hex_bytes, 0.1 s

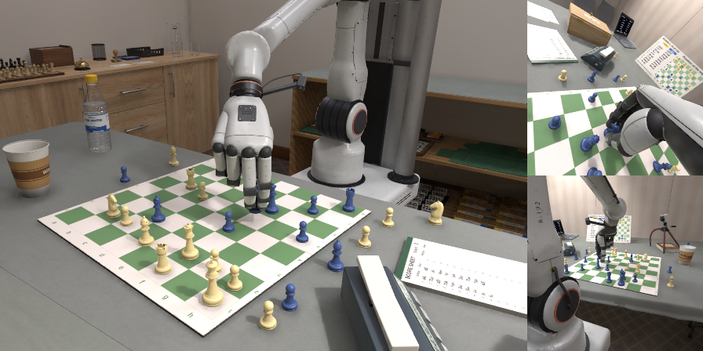R -8 358 757, 0 100 1, 1 1 -100, 8, tips 20 50 176, 34 79 178, 9 78 178, -14 60 82, -31 58 75. Base. Camera 415, 1 38 92, 100 -2 0

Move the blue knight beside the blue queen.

7FA7FE856800800800FFF800800800800800800800800800800800800800800800800800800
